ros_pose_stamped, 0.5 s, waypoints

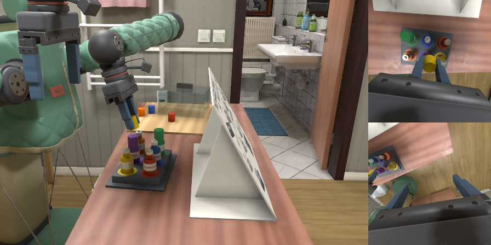R 557 -685 318, 0 0 -100, 0 -100 0, 110. L 586 -396 149, 30 0 -95, -4 -100 -1, 28. Camera 882 -1206 453, -18 93 -34, 98 19 1
right_pose: {position: {x: 0.5568, y: -0.6845, z: 0.3180}, orientation: {x: -1.000, y: 0.000, z: 0.001, w: 0.001}}
right_gripper: {position: 0.1100}
left_pose: {position: {x: 0.5861, y: -0.3963, z: 0.1487}, orientation: {x: -0.988, y: 0.021, z: -0.151, w: 0.001}}
left_gripper: {position: 0.0275}

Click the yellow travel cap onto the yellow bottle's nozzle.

right_pose: {position: {x: 0.5574, y: -0.6835, z: 0.3181}, orientation: {x: -1.000, y: 0.000, z: 0.001, w: 0.001}}
left_pose: {position: {x: 0.5776, y: -0.4485, z: 0.1237}, orientation: {x: -0.985, y: 0.023, z: -0.173, w: -0.004}}
left_gripper: {position: 0.0000}
